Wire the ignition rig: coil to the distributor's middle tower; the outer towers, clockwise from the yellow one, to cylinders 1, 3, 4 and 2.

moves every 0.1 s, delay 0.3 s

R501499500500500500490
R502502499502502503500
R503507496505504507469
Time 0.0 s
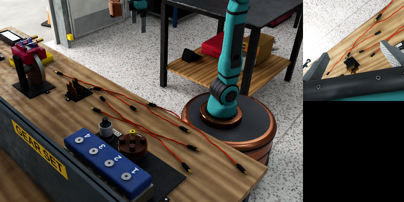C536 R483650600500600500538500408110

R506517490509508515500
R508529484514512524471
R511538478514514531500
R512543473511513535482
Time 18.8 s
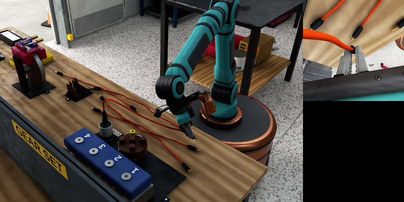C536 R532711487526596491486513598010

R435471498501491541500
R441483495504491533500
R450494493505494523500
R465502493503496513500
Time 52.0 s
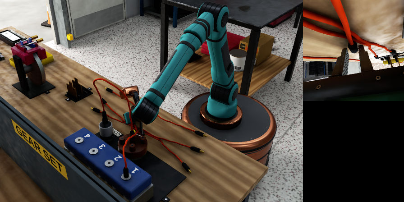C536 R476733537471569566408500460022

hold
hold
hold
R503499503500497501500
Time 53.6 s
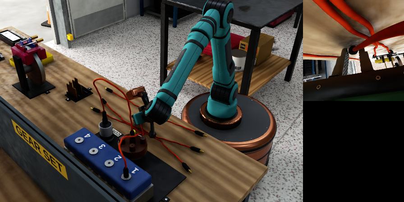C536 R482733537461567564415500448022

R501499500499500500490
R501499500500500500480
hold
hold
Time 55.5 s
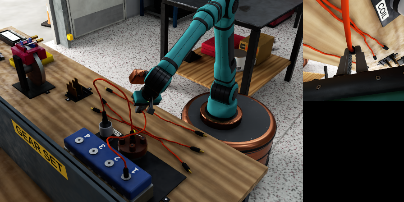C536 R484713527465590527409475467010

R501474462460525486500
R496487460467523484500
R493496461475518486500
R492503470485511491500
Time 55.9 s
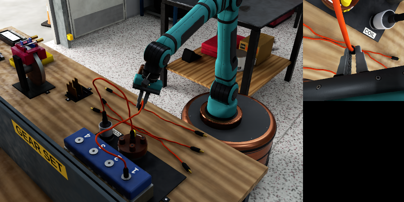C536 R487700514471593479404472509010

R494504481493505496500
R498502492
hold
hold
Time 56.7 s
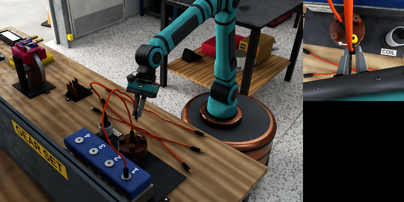C536 R484698497479586453408500540010

hold
hold
hold
R497499495498500500500
R494500489496500501500
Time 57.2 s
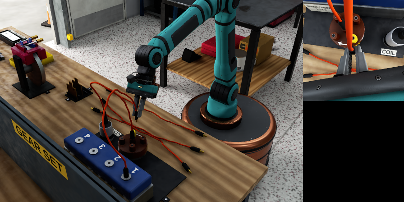C536 R484698497479586453408499540010

R491503483
R492504482
R494505487
R497506493
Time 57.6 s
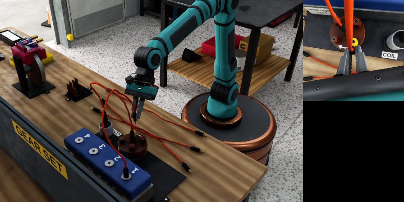C536 R482699493479584451408500540010

R499506498
R500507500500498500500
R500506501500492500500
R500505501500485500500
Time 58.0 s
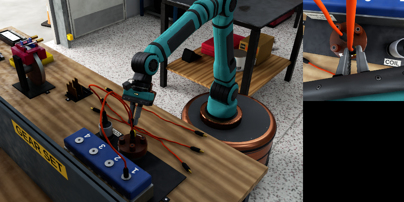C536 R480702489479584450408500540013

R500504501499480500500
R500505502500480500500
R500506502500483500500
R500509501501487500500
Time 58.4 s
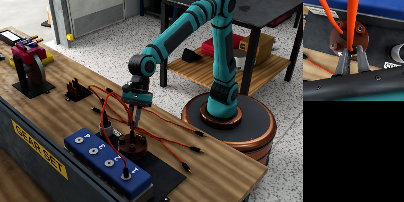C536 R480704489486584448404501527015

R500509501502492501500
R500510501503497500500
R500511501
R500512501
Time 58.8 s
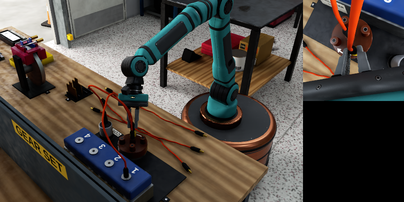C536 R480706489497584445400501507016

hold
R500509501
R500509501503500500500
R500509501504500500500
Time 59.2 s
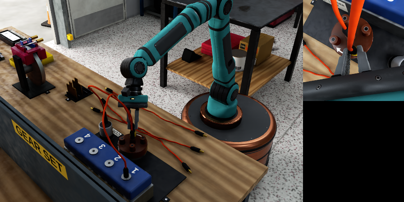C536 R480707489498584446400500505016

hold
R500509501503500500500
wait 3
R500503502501500500500
R500498502500500500500
R500496502
hold
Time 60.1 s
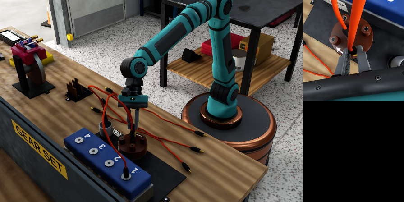C536 R480707489498584446400500505016

hold
R501498502
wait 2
R501498502500500500500
R501498501
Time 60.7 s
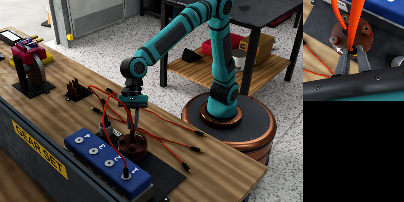C536 R480707489498584446400501505016

hold
hold
hold
R500498501500500500511
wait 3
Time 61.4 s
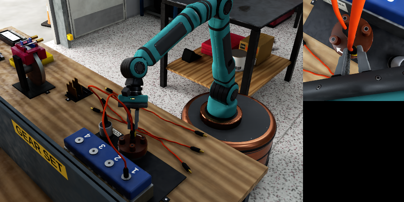C536 R480707489497584446400500505021

R501498503
R501497507
R501495514
R502494526
R503495537
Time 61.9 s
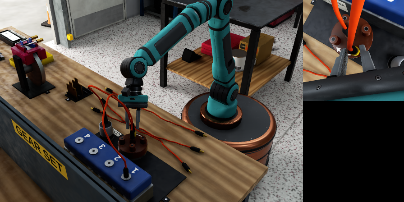C536 R480707489498584446400500505027

R504495548
R504496553500499501500
R507497556499493506500
R510497553498486512503
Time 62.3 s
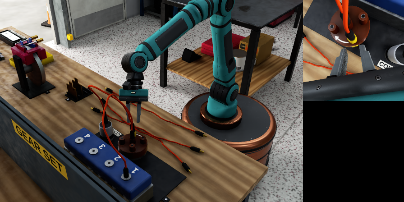C536 R481706499498584446400500505027

R514496539496476520500
R517495522496469527503
R519495506496464532500
R521494495496463534500
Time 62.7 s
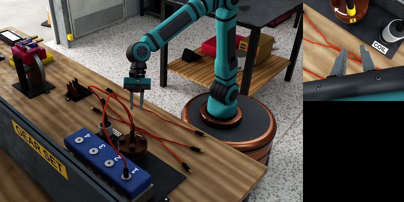C536 R483705519496582443401490493030

R522493488497462535500
R522494482498462536500
R524496477498461536500
R524499473499460535500
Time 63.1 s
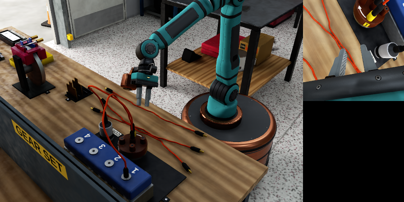C536 R490703521492575435426451453031

R526503469499459533500
R526506467499458532500
R527508464499457532500
R527509462498456532500
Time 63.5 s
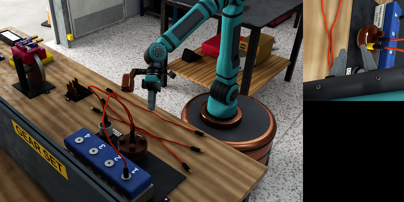C536 R499703512493570429487429431031

R528510460496456531500
R528512459494455530500
R528513458493455529500
R527514458491455528500
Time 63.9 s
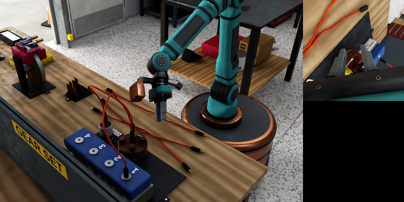C536 R511707496507568427561439449031

R528516457489456527500
R528517458487458526500
R527520459486462524500
R524521463487468521500
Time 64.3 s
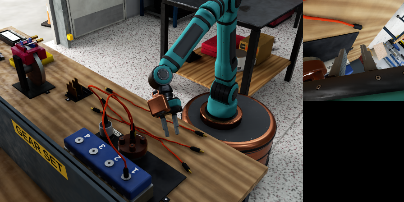C536 R521713480524566429595468502031

R518519473491479513500
R511513484495489507500
R505506494
hold
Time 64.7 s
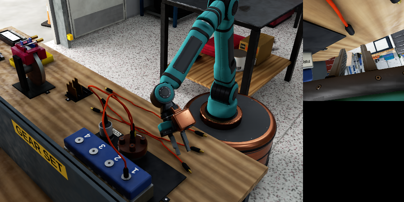C536 R530720467535564432590496543031

hold
R500500501
R500505500500499500500
R500511500
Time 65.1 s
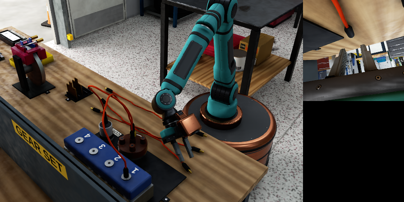C536 R532723464537563432588500548031

R500518500
R500521500499499499500
R500519501
R500513501
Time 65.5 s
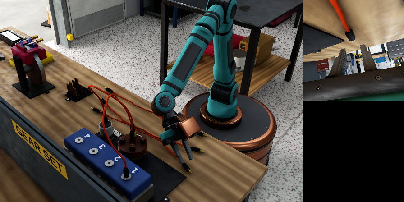C536 R532726463538563432587500549031

R501506501
R501501501
hold
R500498501500500500469
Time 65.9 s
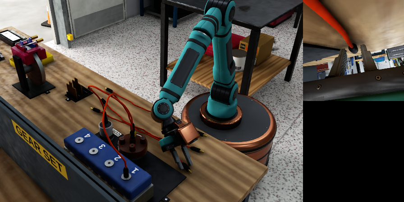C536 R532733463539562432587500549031

hold
hold
hold
hold
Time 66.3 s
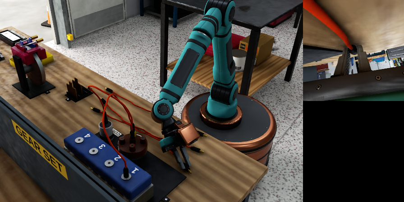C536 R532733463539562432587500549014

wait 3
R501498501
hold
hold
R500491502500500501500
R499483503501499503500
R497468507502494512500
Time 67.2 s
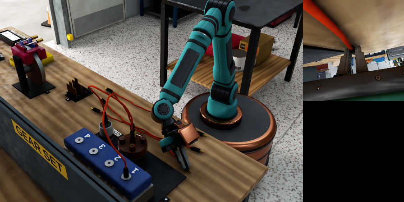C536 R532733463539562432587500549010

R494458511503489523500
R489452517505484535500
R485453521508480544500
R482456523510477549500
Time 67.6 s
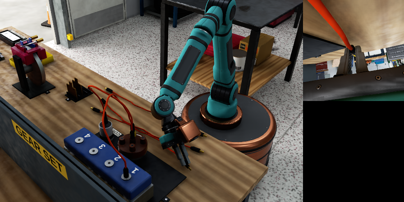C536 R531726464536567435584507553010

R480458523512476551500
R478461523514475550500
R476464522518475548500
R472471521524475546500
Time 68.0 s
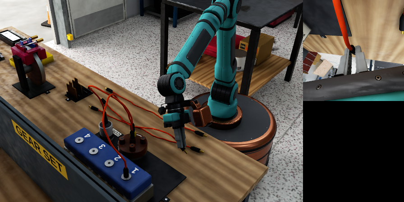C536 R526711471512583446558538572010

R467479518529477543500
R461490514530481538500
R458497509527485531500
R466503504518491520500
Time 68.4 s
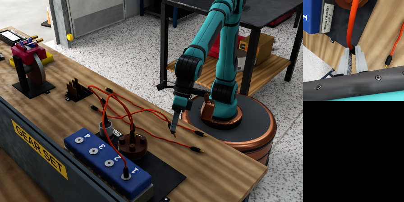C536 R515697480467587465496536593010

R478505501509496509500
R491504501503499503500
hold
hold
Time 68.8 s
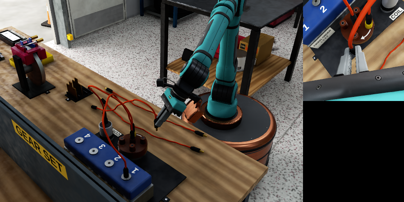C536 R501696482441579481472502596010

hold
R500499501
R500500501
hold
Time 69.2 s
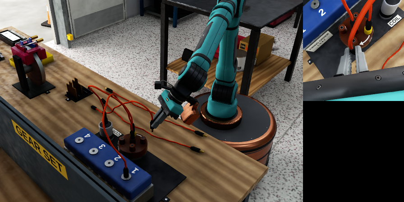C536 R500697482440578482471500596010

R500499501
hold
hold
hold
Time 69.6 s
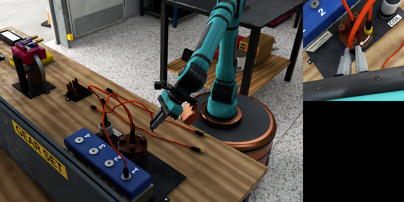C536 R500697482440578482471500596010

R493500499
R486502497500500501500
R480505495
R480505495
